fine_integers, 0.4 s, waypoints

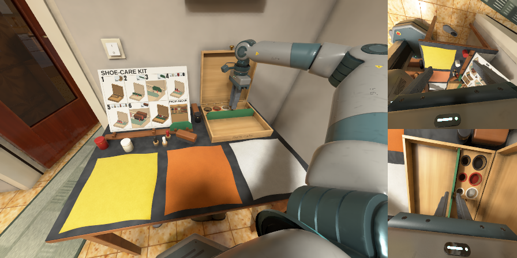R 587 -491 92, 1 1 -100, 95 -30 0, 24. L 567 336 282, 1 -50 -87, 100 1 0, 128. Head -26 41. Camera 130 -37 459, 67 -33 -66, -43 -90 0
58670,-49095,9243,-25307,-18597,-121,2394,56650,33637,28233,19117,19418,-5144,12800,-4498,7208

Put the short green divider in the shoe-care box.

59322,-40754,12261,-25307,-18597,-107,2394,56638,33631,28238,19111,19409,-5156,12800,-4494,7208
